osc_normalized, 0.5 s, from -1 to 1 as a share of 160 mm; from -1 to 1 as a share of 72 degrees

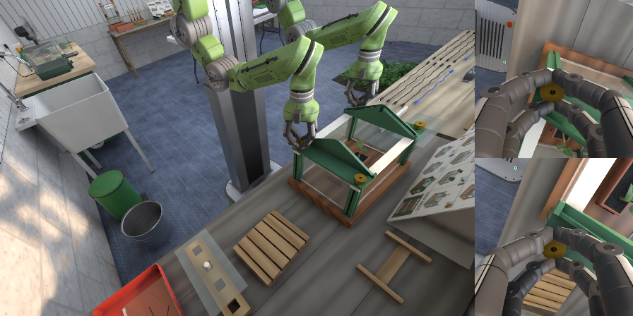R 411 -149 207, 0 0 -100, 88 48 0, 0, tips 19 -6 147, 18 6 146, -18 7 147, -18 -5 146. L 420 152 204, 0 0 -100, 96 27 0, 0, tips 19 4 144, 18 -8 145, -18 -5 146, -18 6 146. Base. Camera 751 -569 661, -64 36 -68, 61 77 -17

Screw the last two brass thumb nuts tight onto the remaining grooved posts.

[-0.001, -0.001, 0.001, 0.000, 0.001, -0.674, 1.00, 0.000, 0.000, 0.000, 0.000, 0.000, 0.000, 0.000, 0.000, 0.000, 0.000, 0.000, 0.000, 0.000, 0.002, -0.001, 0.002, 0.001, -0.674, 1.00, -0.002, -0.007, -0.002, 0.000, 0.007, -0.001, 0.000, 0.000, 0.000, 0.000, -0.007, -0.003, 0.000, 0.000, 0.000]
